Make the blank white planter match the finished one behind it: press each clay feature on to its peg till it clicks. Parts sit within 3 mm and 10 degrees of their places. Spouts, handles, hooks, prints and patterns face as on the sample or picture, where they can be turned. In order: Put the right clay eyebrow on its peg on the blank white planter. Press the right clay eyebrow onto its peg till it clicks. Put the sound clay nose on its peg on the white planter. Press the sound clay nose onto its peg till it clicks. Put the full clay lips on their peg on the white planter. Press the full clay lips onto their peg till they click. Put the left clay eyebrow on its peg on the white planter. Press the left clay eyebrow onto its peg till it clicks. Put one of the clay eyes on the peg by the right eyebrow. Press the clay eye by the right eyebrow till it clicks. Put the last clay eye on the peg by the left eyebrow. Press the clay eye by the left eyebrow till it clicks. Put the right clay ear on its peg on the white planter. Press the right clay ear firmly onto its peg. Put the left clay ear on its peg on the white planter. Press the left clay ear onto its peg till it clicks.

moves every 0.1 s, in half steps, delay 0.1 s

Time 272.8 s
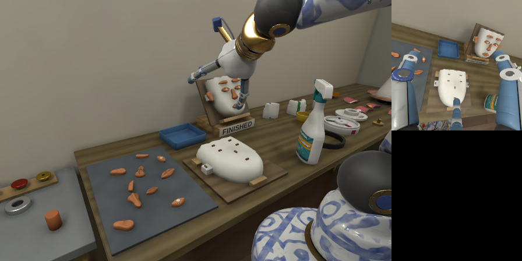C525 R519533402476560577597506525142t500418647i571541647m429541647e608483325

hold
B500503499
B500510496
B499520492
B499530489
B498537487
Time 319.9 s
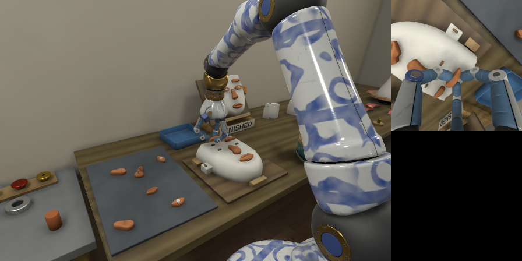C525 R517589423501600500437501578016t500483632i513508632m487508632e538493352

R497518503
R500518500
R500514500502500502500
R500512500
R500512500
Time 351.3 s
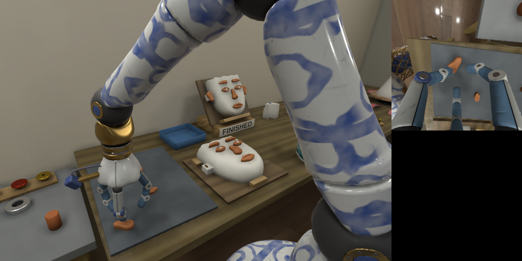C525 R461598350498600497486503599043t500482647i527515647m464521647e521487323

R495504487
hold
hold
hold
hold
R502512502
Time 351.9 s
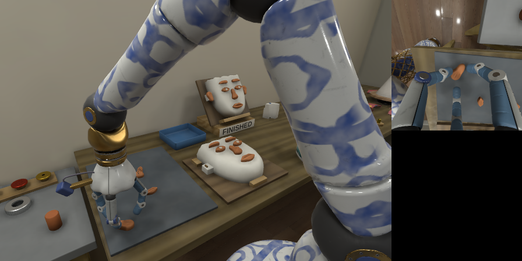C525 R459599348498600497488503599043t500482647i527515647m464521647e519488322

R501526504500498500500
R499532504
R500530502
R502518500
hold
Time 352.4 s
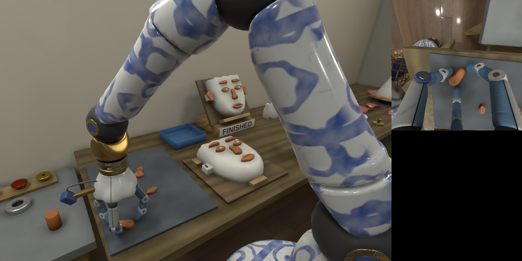C525 R459605349498600497488503599043t500482647i527515647m465520646e516489324

R500506498500500500500
hold
hold
hold
Rt500505500i495498500m503497501
hold
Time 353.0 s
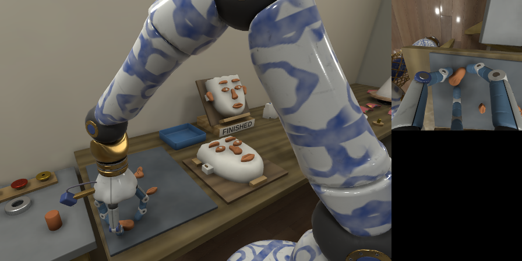C525 R460605349499600498488502599043t500482647i526515647m466520646e516490324

Rt500506500i495498500m504497501
Rt500506500i495497500
Rt500506500i495497500m504497501
Rt500501499i499499499m504497500
Rt500503498i496497498m503497499
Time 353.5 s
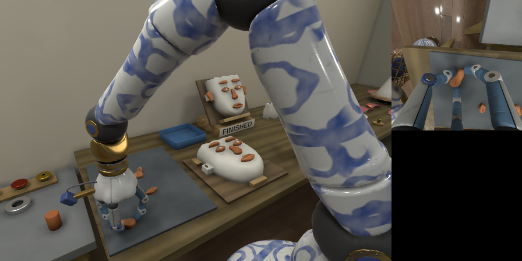C525 R460605349499600498488502599032t500490648i521512647m468520647e516490324

Rt500504497i495497497m504497499
Ri495497498
hold
Rt500503499
hold
R499498504
R502488511
R508476526500496502500
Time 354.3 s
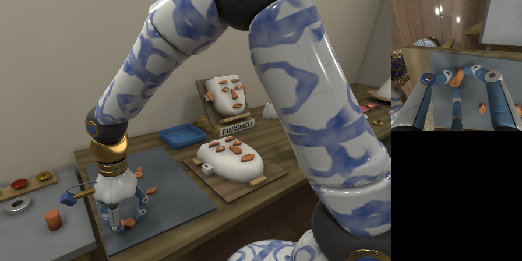C525 R460605349499600497488502599031t500490647i520512646m468519646e516490324

R516468549500490502500
R524464573502478502500
R533464591503466503500
R545466602507456506500
R552468604509450506500
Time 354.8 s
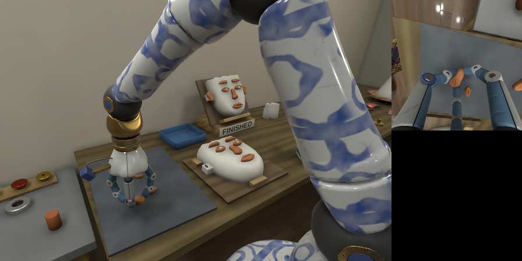C525 R465597363497600498473501596031t500490647i520512646m468519646e522488328

R560470600511450505500
R564472597515450505500
R571476594518448504500
R580476592518448502500
R583478584518450500500
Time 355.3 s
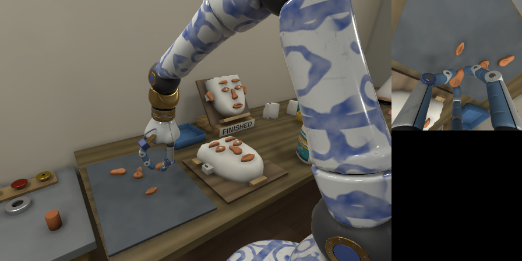C525 R480589390491599506433490574031t500490647i520512646m468519646e532485334

R586480581519450496500
R591480576518450492500
R593480570515450489500
R598482567511450486500
R603484562505450485500
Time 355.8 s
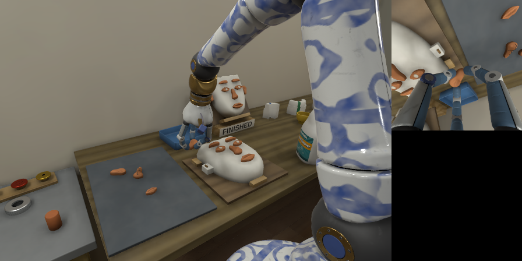C525 R504584410490598516408485535031t500490647i520512646m468519646e542484337

R606484559502450484500
R609486553496448483500
R608488547493448484500
R613492544489448485500
R611498537488450489500
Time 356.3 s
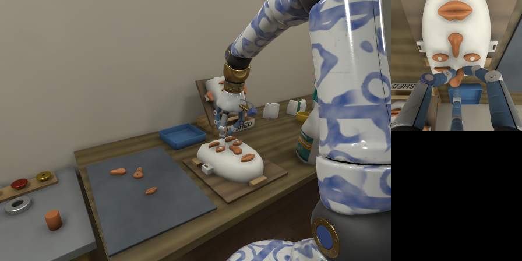C525 R531580424496599511401497490031t500490647i520512646m468519646e549486344

R602506531488452491500
R583512523489460493500
R557516513491472496500
R529514507494484499500
R510508502498492500500
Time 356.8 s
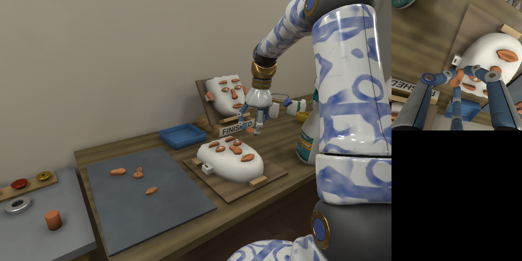C525 R555582431500600500411500453031t500490647i520512646m468519646e557492355

Ri497497499m505498499
hold
hold
R500532498502510498500
R500562498502518498500
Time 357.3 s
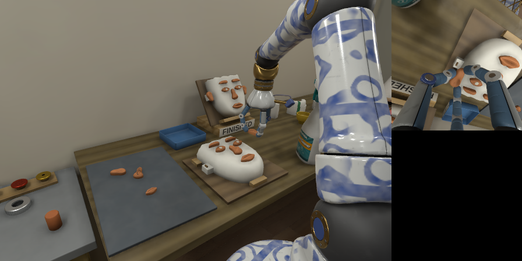C525 R557583431500600499413500450031t500490647i521512647m469520646e558493356

R500566498500514500500m503496499
R500550500
R500530500
R500520498
R500514500
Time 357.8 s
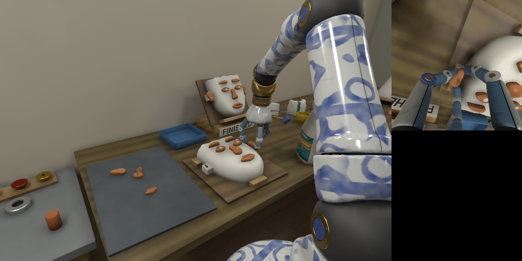C525 R557596431500600499409500458031t500490647i521512647m468519646e557496360

R500512500
R500508500
hold
hold
hold
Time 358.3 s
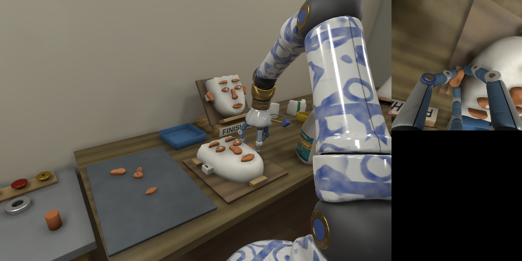C525 R557599431500600499409500458031t500490647i521512647m468519646e557497361

Rt500499500i501501500m498501500
hold
Rt500499500m498501500
Rt500499500i502500500m498501500
Rt500499500
Rt500499500
Rt500499500i502501500
Rt500499500
Rt500499500
Rt500499500
Rt500499500i501501500
Rt500499500i501502500
R500496500t500498500i500502500
R500484500i500503500
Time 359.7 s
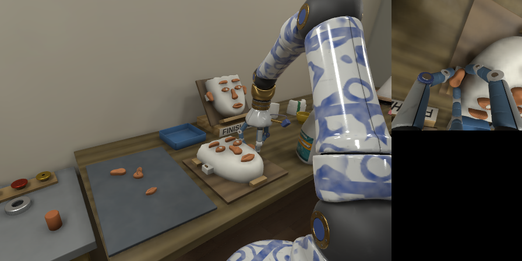C525 R557599431500600499409500458039t500486647i524514647m465520646e557497361

R503474497502500502500i500502500
R525480481508500510500i500499500
R544492467514500518500
R537508471516500522500e535478463
R515518489515500524500
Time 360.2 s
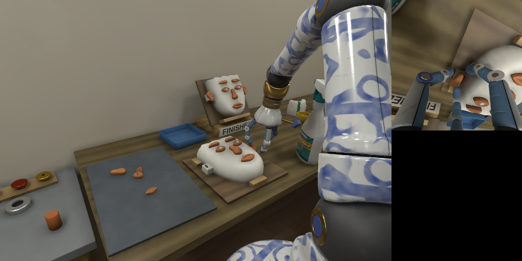C525 R562595427492599507410495458040t500484647i524515647m465520646e562492355

R502526500511500517500
R502528500
R500532498m499500501
R498538498m500499503
R498538500m505495503
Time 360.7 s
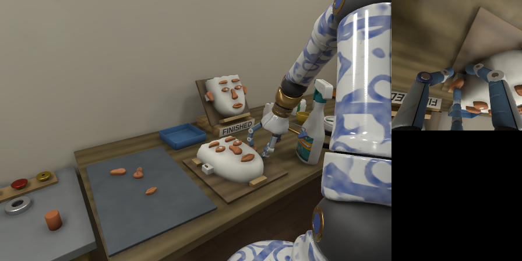C525 R563599426480597515411489457042t500484647i524514647m463522643e567491352

Rm504494503
Rm504493503
Rm503492503
R496528499m503491503
R498508500m502490503
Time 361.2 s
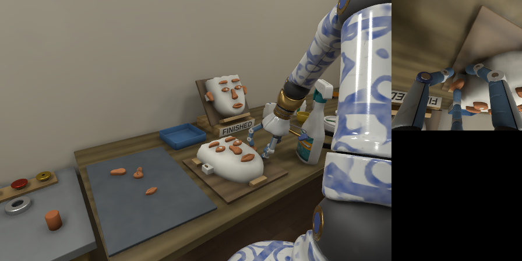C525 R563600426478596516411487456042t500484647i524514647m463522642e569492352

R498484500492500490500
R496466501496496491500m503491503
R488450497502490492500m504497503
R467430491508482492500m501505502
R440416486510476490500m500507500
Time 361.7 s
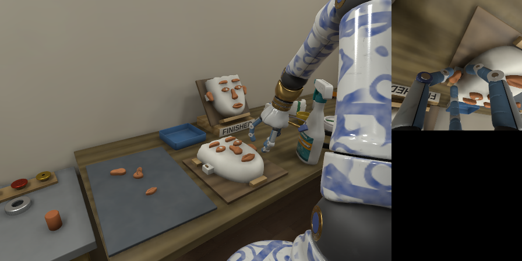C525 R561592426482597515413491452038t500484647i524514647m465514647e566489349

R414428483512470490500m499506499
R394450480514468493500
R382472477516468493500
R378486477517468496500
R377498474517466496500
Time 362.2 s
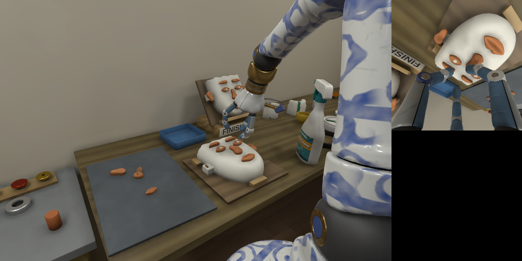C525 R536578421484596524429505430040t500484647i524514647m465520647e558483336

R379506475517466498500
R379512475516468500500
R381516475515468499500
R381520475515468499500
R380524477513468499500
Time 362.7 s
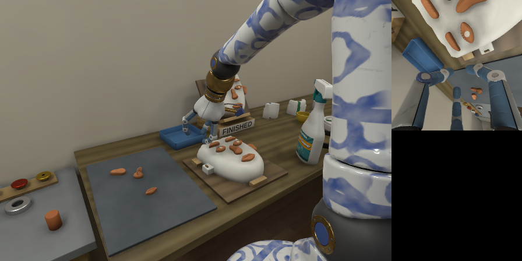C525 R504580415479592532453519414040t500484647i524514647m465521647e551482333

R382526477507468495500
R382528477502468492500
R382532479493466486500
R380534479486466480500
R380536479481466475500
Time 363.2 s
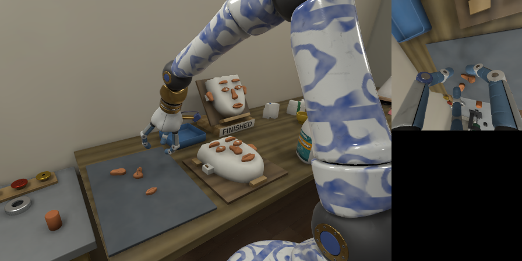C525 R473588410478594525482522404040t500484647i524514647m465521647e539488343

R384538480481466475500
R393538482483468476500
R403536484484470478500
R427528486489478485500
R457518492494486492500
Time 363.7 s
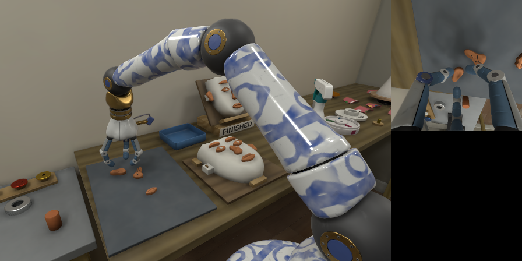C525 R445597405495600505514506401040t500484647i524514647m465521647e515509359

R482506498497492497500
R494502501
hold
hold
hold
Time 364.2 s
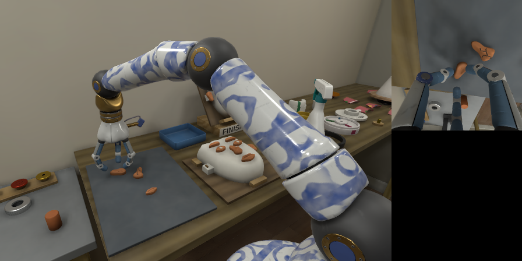C525 R441599404498600503519503402040t500484647i524514647m465521647e509517361

hold
Rt500502500i509505500m503498500
hold
Ri509505500
hold
Ri502501500
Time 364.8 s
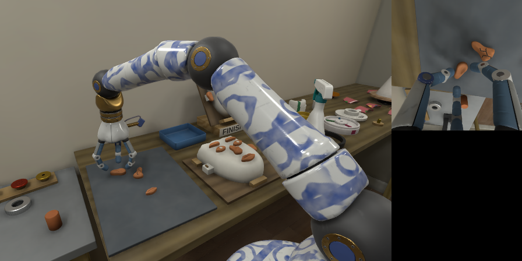C525 R441599404497600503519503402044t500486647i533519647m467519647e509517361

hold
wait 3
R498512500500502500500
R494526499500504500500
R496532499
R498530500
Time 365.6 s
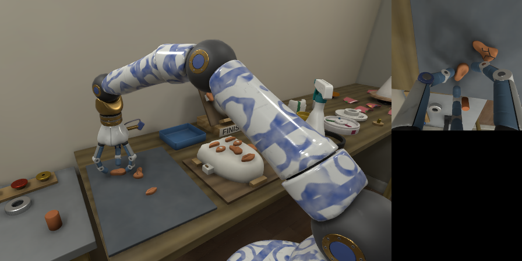C525 R440602404497600503517503401044t500486647i534520647m467519647e508518361

R500518500
hold
hold
hold
R500506500
Rt500502500i500500501m502499500
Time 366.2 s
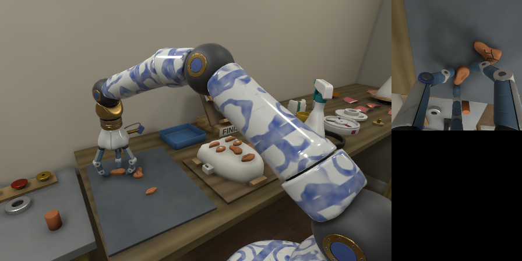C525 R440605404498600502517503401044t500486647i533519646m467519647e508519362

Rt500506500i497498501m504497500
Ri497498501m504497500
Rt500506500m504497500
Rt500505500i497498501m505498500
R498506502i497498501m505498500
Rt500501500m501500500
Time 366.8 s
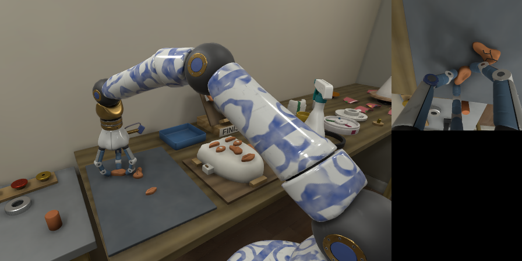C525 R441605404498600502517503401034t500493647i532519646m472516647e508519362

R500508502t500504497i497498499m504497498
Ri496497499
Rm505497498
hold
Rt500503499
R500506502
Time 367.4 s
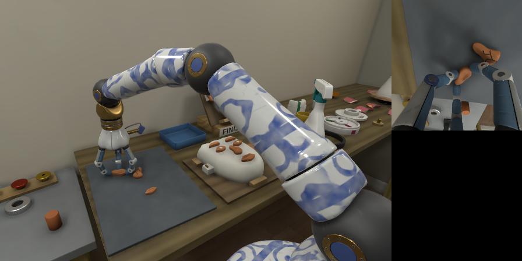C525 R441605404498600502517503401032t500495646i531519645m473515646e508519362

R500498502
R502490502
R508480502502508502500
R514472501503522505500
R525468499504544509500
